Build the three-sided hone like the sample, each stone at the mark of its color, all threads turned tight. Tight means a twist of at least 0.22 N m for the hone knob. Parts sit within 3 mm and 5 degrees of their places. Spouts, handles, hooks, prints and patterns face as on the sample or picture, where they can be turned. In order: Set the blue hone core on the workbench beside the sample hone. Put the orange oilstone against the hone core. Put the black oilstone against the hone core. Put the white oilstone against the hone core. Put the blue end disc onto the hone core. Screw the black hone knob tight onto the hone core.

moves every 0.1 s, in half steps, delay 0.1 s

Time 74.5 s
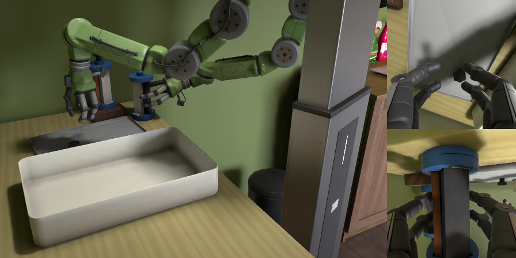C525 R451628589408531476525499403049t518466647i518531647m482535647r482467647e580584584 L410620523491599505572510432035t519526647i518474647m482474647r482526647e491571511

Rm500469491 L482528461494494490500
Ri500470489m500470491r500531490 L487516475495496495500
L496506489
hold
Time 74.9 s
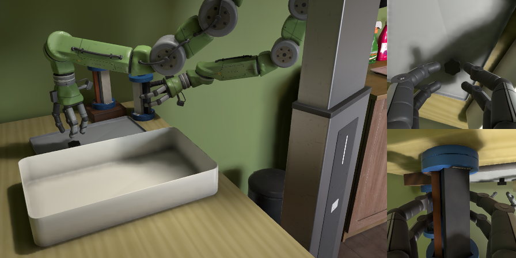C525 R451628588408531476525499403046t518467646i518530646m482532646r482469646e580584584 L405627514500600501576501435035t519526647i518474647m482474647r482526647e483567509

hold
hold
hold
hold
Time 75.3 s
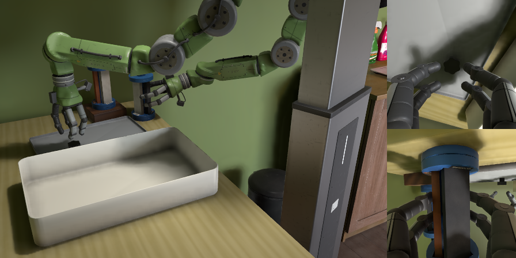C525 R451628588408531476525499403046t518468646i518530646m482532646r482469646e580584584 L405627513499600500576501435035t519526647i518474647m482474647r482526647e483567509

R504496501
R505496503
L503496503
hold
R504496501
L504498499
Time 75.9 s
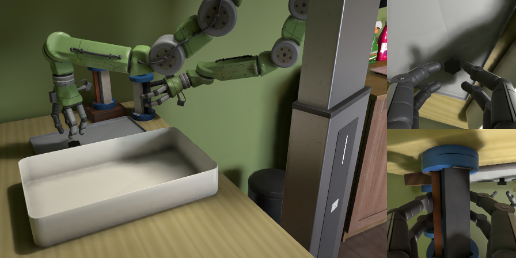C525 R451628589408531476525499403046t518468646i518530646m482532646r482469646e580584584 L405627514499600500576501435035t519526647i518474647m482474647r482526647e483567509

L504506499
L504522499
L506536499
L506542499500498498500
L506538499
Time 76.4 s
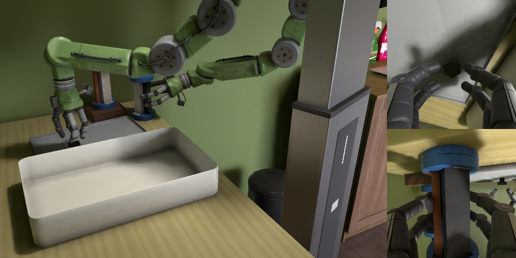C525 R452628589408531476525499403046t519468646i518530646m482532646r482469646e580584584 L405632514500600500576500435035t519526647i518474647m482474647r482526647e483568509

L504532499
L504522501
L502506500
hold
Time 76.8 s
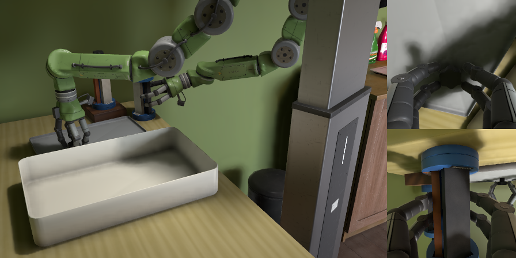C525 R451628589408531476525499403046t519468646i518530646m482532646r482469646e580584584 L406639514501600500577499436035t519526647i518474647m482474647r482526647e482568509

hold
Lt500494500i500505500m500506500r500494500
Lt500488500i500511500m500512500r500489500
Lt500497499i500504499m500504499r500496499
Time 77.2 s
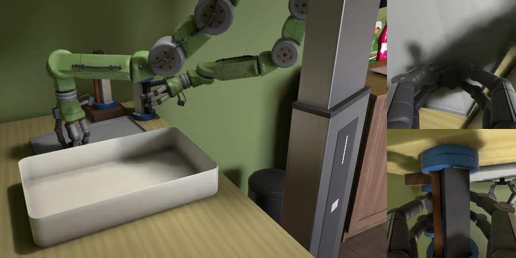C525 R452628589408531476525499403046t519468646i518530646m482532646r482469646e580584584 L406639514501600500577500436031t519523647i518476647m482476647r482523647e483569509

Lt500493498i500511497m500511497r500489497
Lt500499500i500503500m500501500r500497500
Lt500501501i500500501m500499501r500500501
Lt500497499i500505499m500505499r500495499
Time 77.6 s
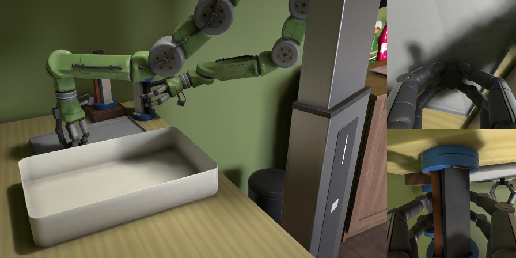C525 R451628589408531476525499403046t519468646i518530646m482532646r482469646e580584584 L406639514501600500577500436019t519518647i518482646m482482646r482517646e483569509

Lt500491496i500513495m500514495r500487495
Lt500487494i500518492m500519492r500482492
hold
Lt500490496m500516493
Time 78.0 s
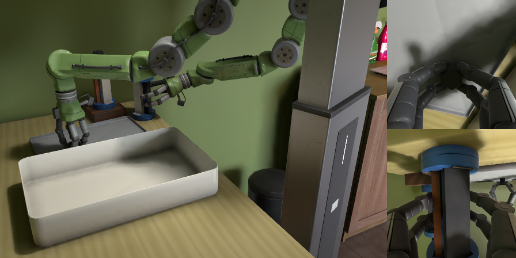C525 R451628589408531476525499403046t519468646i518530646m482532646r482469646e580584584 L406639514501600500577500436015t519516645i518485645m482485645r482516646e483569509

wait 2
Li500515494
L504494499
L504482499
L504464501
L503444503
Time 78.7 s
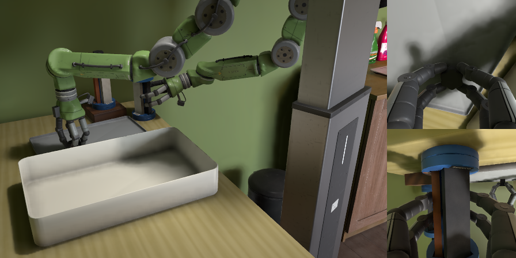C525 R451628589408531476525499403046t519468646i518530646m482532646r482469646e580584584 L406637514501600500577500436015t519516645i518485645m482485645r482516646e483569509

L508432510500498500500
L516426522500492500500
L525428534500486500500
L536426551498480500500
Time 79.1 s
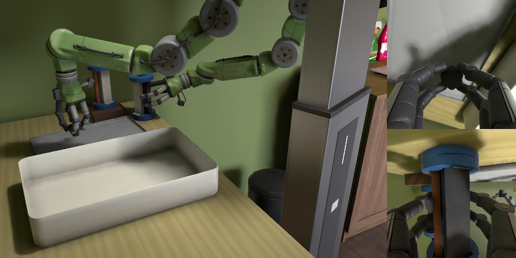C525 R451628589408531476525499403046t519468646i518530646m482532646r482469646e580584584 L408623517500600500579500439015t519516645i518485645m482485645r482516646e484568509

L545422567498476500500
L551420575500472498500
L553422577500472498500
Re498502502 L554426579500472498500e518462529
